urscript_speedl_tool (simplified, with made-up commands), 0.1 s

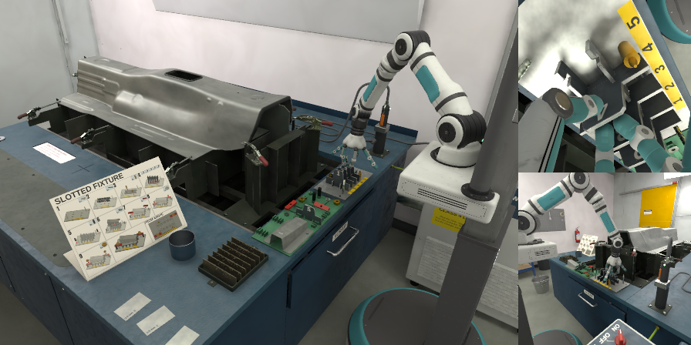R 426 907 1643, -12 98 -14, -60 -18 -78, 16, tips 0 -16 147, 113 -36 129, 10 13 146, -9 13 147, -112 -37 130. Base. Camera 996, 0 50 87, 100 0 0

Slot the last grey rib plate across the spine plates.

speedl(in_tool([0.001, 0.020, -0.107, 0.00, 0.00, 0.00]), a=5)
rq_move(229)
set_thumb([0.000, 0.000, 0.000])
set_index([0.000, 0.000, 0.000])
set_middle([0.000, 0.000, 0.000])
set_ring([0.000, 0.000, 0.000])
set_little([0.000, 0.000, 0.000])
set_base([0.000, 0.000, 0.00])
